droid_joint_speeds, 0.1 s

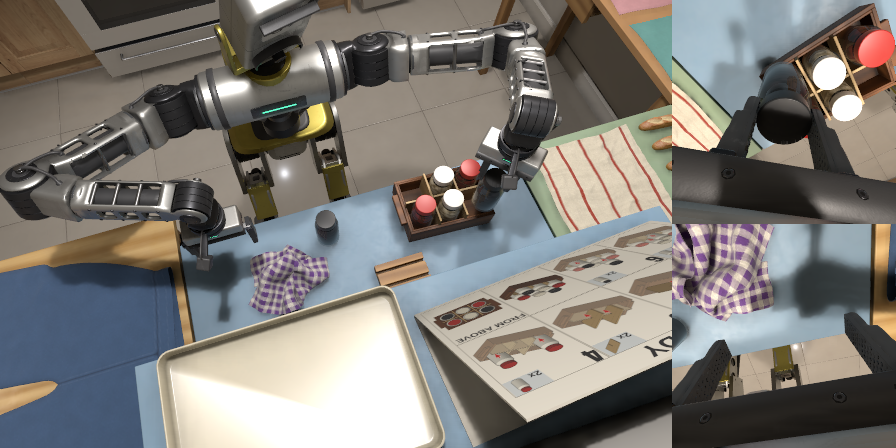R joints 118 55 -102 128 -71 89 -109, 327 -187 981, 0 0 -100, 0 -100 0, 110. L joints 109 75 -83 104 101 -112 -17, 378 386 1042, 1 0 -100, -74 -67 -1, 46. Torso joints 349. Base. Camera 713 -22 1849, -38 7 -92, 28 96 -4

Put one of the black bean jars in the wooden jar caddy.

[0.00, -0.01, 0.00, -0.01, 0.00, 0.00, 0.00, 0.00, -0.19, 0.31, -0.04, 0.34, -0.07, 0.22, -0.02, 0.67, 0.000, 0.000, 0.000, 0.00]
